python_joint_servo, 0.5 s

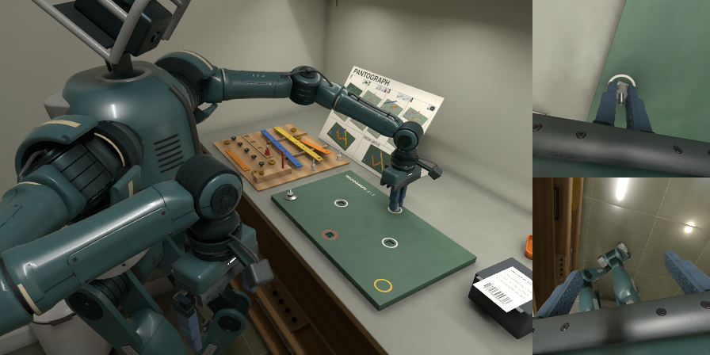R joints 125 81 -112 132 -77 96 -106, 311 -313 231, -1 0 -100, -38 -92 0, 110. L joints 85 28 -109 49 101 -72 -22, 604 284 40, -1 1 -100, -66 -75 0, 14. Torso joints 395. Base. Camera 466 -663 676, -20 83 -52, 97 22 -3
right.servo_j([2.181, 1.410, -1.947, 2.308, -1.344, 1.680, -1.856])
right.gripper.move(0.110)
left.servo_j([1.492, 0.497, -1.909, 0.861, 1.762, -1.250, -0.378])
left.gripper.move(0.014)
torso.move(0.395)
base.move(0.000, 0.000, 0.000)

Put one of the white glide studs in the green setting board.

left.servo_j([1.480, 0.494, -1.903, 0.849, 1.766, -1.246, -0.389])
left.gripper.move(0.000)
